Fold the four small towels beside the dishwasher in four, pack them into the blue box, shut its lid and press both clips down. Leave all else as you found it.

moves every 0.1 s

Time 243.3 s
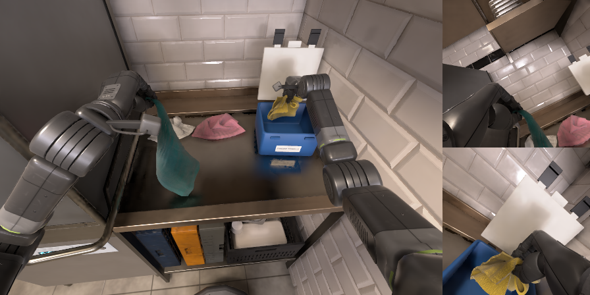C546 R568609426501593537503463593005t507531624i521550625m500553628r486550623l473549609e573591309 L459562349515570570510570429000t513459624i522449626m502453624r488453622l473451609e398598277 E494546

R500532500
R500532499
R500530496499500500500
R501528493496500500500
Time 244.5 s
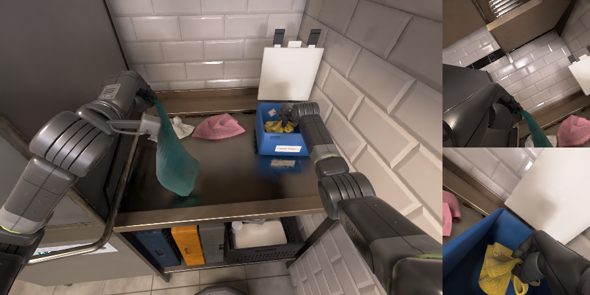C546 R568636420501597526503474597005t507531625i521549625m500553628r487550623l473549609e572598306 L459562349515570570510570429000t513459624i522449626m502453624r488453622l473451609e398598277 E494546

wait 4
R500500496498500500500
R500502494497500500500
R500504492496500500500
R499505490495500500500
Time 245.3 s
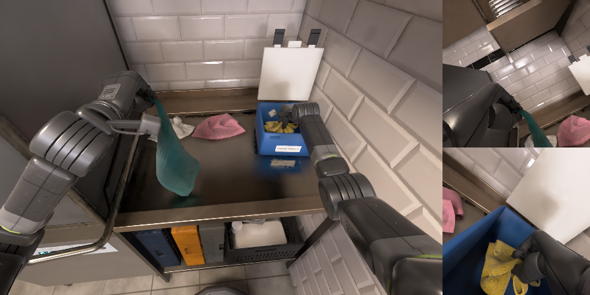C546 R568637418501598522503478598006t507531625i521549625m501553628r487550623l473549609e572598305 L459562349515570570510570429000t513459624i522449626m502453624r488453622l473451609e398598277 E494546

R499506489494500500500
R500506490494501500500
R500506491494501501500
R499506490494500501500
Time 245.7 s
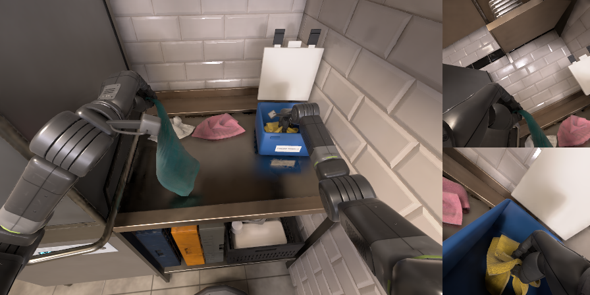C546 R568640414500599514503486599006t508530625i521549625m501552628r487549623l473549609e572599305 L459562349515570570510570429000t513459624i522449626m502453624r488453622l473451609e398598277 E494546

R499506490495500500500
R500507491495500500500
R500506492495500500500
R500504494
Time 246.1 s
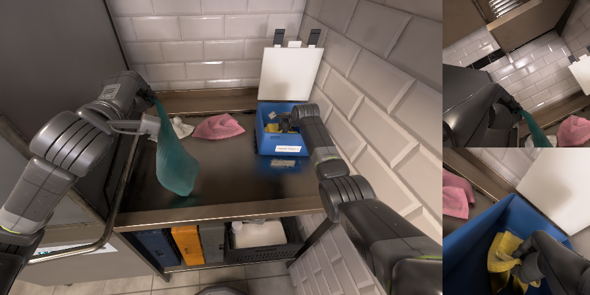C546 R567642410500600507503493600006t508530625i521549625m501552628r487549623l473549609e572599305 L459562349515570570510570429000t513459624i522449626m502453624r488453622l473451609e398598277 E494546

R500504496498500500500
hold
R500503497
hold
Rt511542482i498480490m505484492r501498499
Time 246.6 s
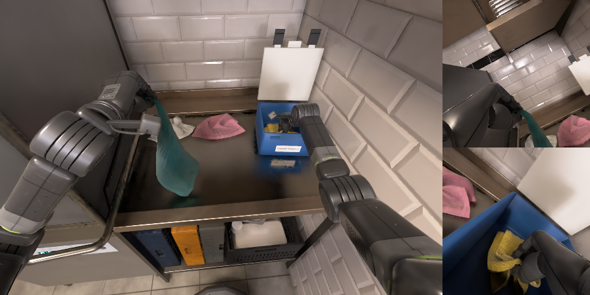C546 R567643410500600506503494600006t508530625i521549625m501552628r487549623l473549609e572599305 L459562349515570570510570429000t513459624i522449626m502453624r488453622l473451609e398598277 E494546

R500499498498500500500t510532488i499489495m504491494r500504500l498505501
R500496499497500500500t508511497i500509501m503506497r500510500l498515501
R500497500t507494500i500519501m502514499r500521501l499521500
Rt507491500i499519501m502515499r501515499l500516500
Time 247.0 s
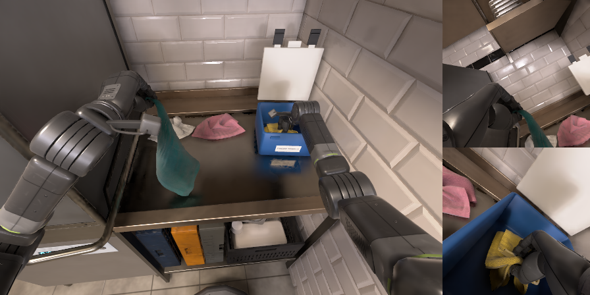C546 R567642410500600503503497600017t513530624i521561626m503563627r487564623l471566610e572597306 L459562349515570570510570429000t513459624i522449626m502453624r488453622l473451609e398598277 E494546

Rt505489500i499518498m502513498l501506499
R500498499t502494499i499512497m502510497r501505498l501505499
Rt500499500i500504499m500503499
Rt499501500i501498500m499499500r500502500
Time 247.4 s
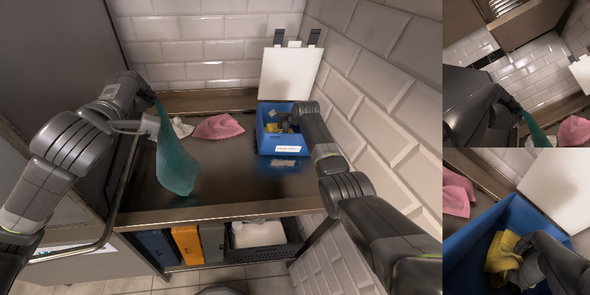C546 R567642410500600503503497600037t516522624i520575624m505573624r488571621l472573609e572597306 L459562349515570570510570429000t513459624i522449626m502453624r488453622l473451609e398598277 E494546

Rt500509499i501498501m499499501l500500499
Rt501520495i500494499m500497499r500499500l500499500
Rt502528491i499489498m500495498
Rt501519494i499491498m500495499r500498500l500498501
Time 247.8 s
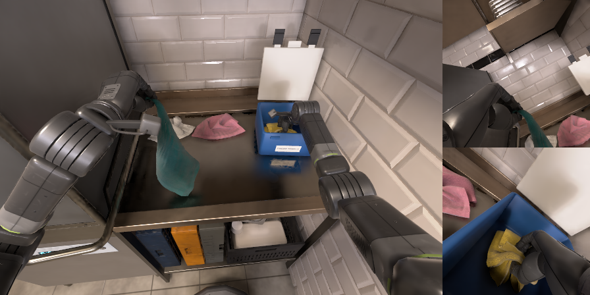C546 R567642410500600503503497600011t516542619i520567624m504569624r488570621l473572609e572597306 L459562349515570570510570429000t513459624i522449626m502453624r488453622l473451609e398598277 E494546

Rt500506499i500496500r500497500l500497500
Rt500498502i500499500m500499501r500497500l500497500
Rt500496502i501500500r500497500l500497500
Rt499495502r500497500l500497500
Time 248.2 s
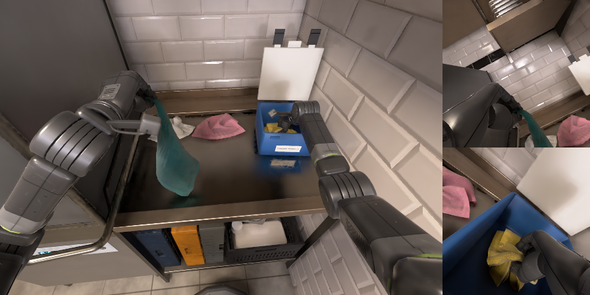C546 R567642410500600503503497600014t516539622i521568624m504568625r488567621l473568609e572597306 L459562349515570570510570429000t513459624i522449626m502453624r488453622l473451609e398598277 E494546

Rt499495502i500501501
Rt499495502
hold
Rr500499500l500499500
Rt500499500
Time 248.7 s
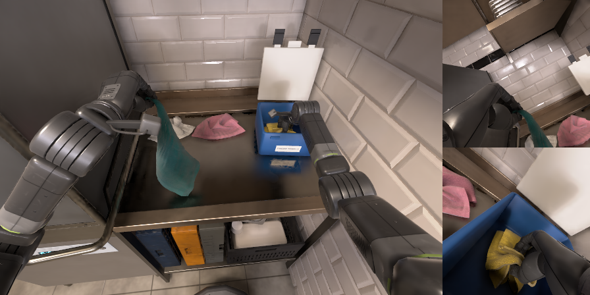C546 R568642410500600503503497600020t515533624i521569625m504568625r488565621l473566609e572597306 L459562349515570570510570429000t513459624i522449626m502453624r488453622l473451609e398598277 E494546

R500495498
R500488496499500500500t500499500m500500501
R500481494498500500500i500501500
R499475493498500500500
